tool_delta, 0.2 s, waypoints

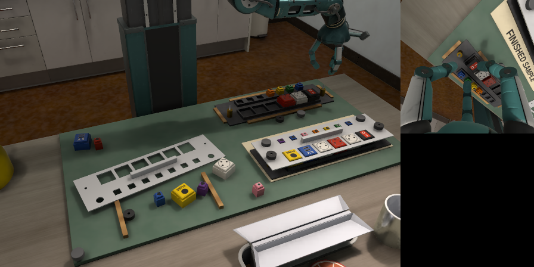R 426 561 1107, 0 100 0, -77 0 -64, 46, tips 0 -31 152, 27 16 152, -27 15 152. Base. Camera 1457, 0 61 79, 100 1 0

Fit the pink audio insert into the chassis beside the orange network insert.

R537611500500500518501t500499500i500500500m500500500 B501500499
